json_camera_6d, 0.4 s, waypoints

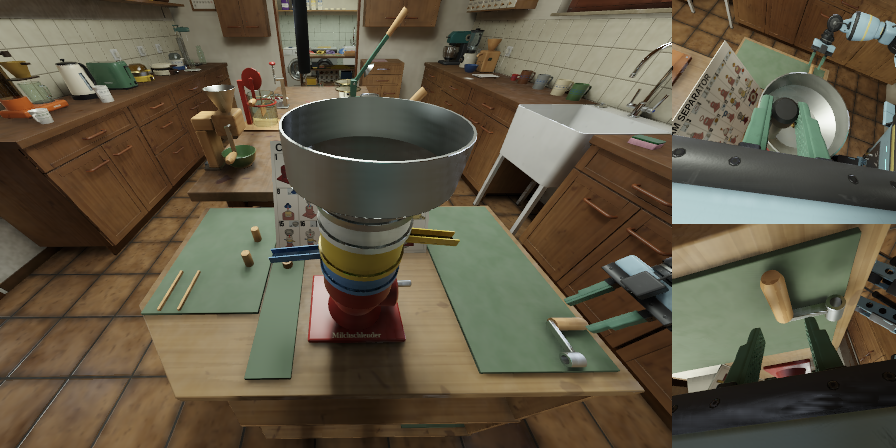R 484 174 436, -56 62 55, 0 67 -74, 44. L -35 -259 185, 77 37 52, 18 65 -74, 25. Base. Head 0 42. Camera 1288, 0 -74 -67
{"right": {"position": [0.484, 0.174, 0.436], "rotation": [0.827, 0.418, 0.377, 0.002, 0.668, -0.744], "gripper": 0.044}, "left": {"position": [-0.035, -0.259, 0.185], "rotation": [0.611, -0.662, -0.434, 0.180, 0.650, -0.738], "gripper": 0.025}, "base": [0.000, 0.000, 0.000], "head": [-0.001, 0.732]}

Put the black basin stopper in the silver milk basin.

{"right": {"position": [0.484, 0.174, 0.436], "rotation": [0.827, 0.418, 0.377, 0.002, 0.668, -0.744], "gripper": 0.044}, "left": {"position": [0.031, -0.233, 0.149], "rotation": [0.610, -0.666, -0.430, 0.189, 0.649, -0.737], "gripper": 0.017}, "base": [0.000, 0.000, 0.000], "head": [-0.001, 0.731]}
